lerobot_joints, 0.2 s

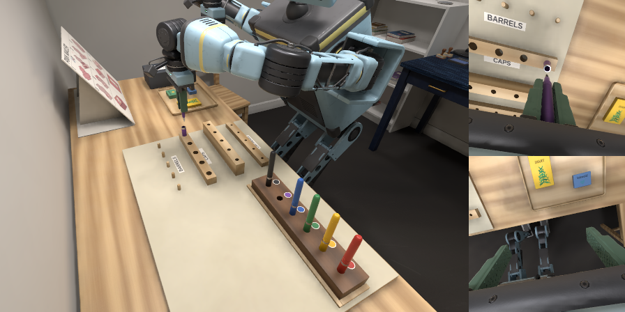R joints 150 52 -81 128 -56 103 -98, 340 -208 245, 0 0 -100, 0 -100 0, 110. L joints 133 13 -91 78 -79 93 -115, 554 32 142, 0 -1 -100, 1 -100 1, 14. Torso joints 344. Base. Camera 759 741 534, -38 -68 -63, -88 47 2
{"right_j1.pos": 150.2, "right_j2.pos": 52.2, "right_j3.pos": -81.0, "right_j4.pos": 128.4, "right_j5.pos": -55.8, "right_j6.pos": 102.6, "right_j7.pos": -98.4, "right_grip.pos": 100, "left_j1.pos": 133.4, "left_j2.pos": 13.4, "left_j3.pos": -91.2, "left_j4.pos": 78.2, "left_j5.pos": -78.7, "left_j6.pos": 93.3, "left_j7.pos": -114.6, "left_grip.pos": 12, "t1.pos": 344.2, "forward.pos": 0.0, "left.pos": 0.0, "turn_left.pos": 0.0}

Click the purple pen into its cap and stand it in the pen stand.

{"right_j1.pos": 150.2, "right_j2.pos": 52.2, "right_j3.pos": -81.0, "right_j4.pos": 128.5, "right_j5.pos": -55.7, "right_j6.pos": 102.6, "right_j7.pos": -98.4, "right_grip.pos": 100, "left_j1.pos": 132.6, "left_j2.pos": 13.0, "left_j3.pos": -91.6, "left_j4.pos": 77.5, "left_j5.pos": -79.6, "left_j6.pos": 92.6, "left_j7.pos": -116.1, "left_grip.pos": 0, "t1.pos": 344.2, "forward.pos": -0.1, "left.pos": 0.1, "turn_left.pos": 0.0}
